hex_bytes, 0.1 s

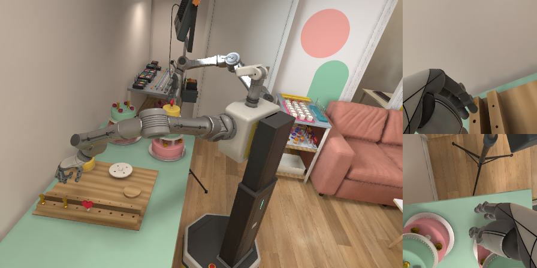R -163 686 1719, -69 41 -59, 31 91 27, 45, tips 26 88 116, 35 145 115, 6 155 121, -23 146 116. L -474 868 935, -3 100 -1, 97 4 26, 31, tips 15 -27 134, 26 -75 136, 7 -75 135, -11 -43 71. Base. Camera 1027, 7 50 86, 99 -15 0

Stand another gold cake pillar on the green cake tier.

80080080080080080090D8008008008008008008008008008008008007507B885680B8027F4B2E800800800800800800800800800800800800800800800
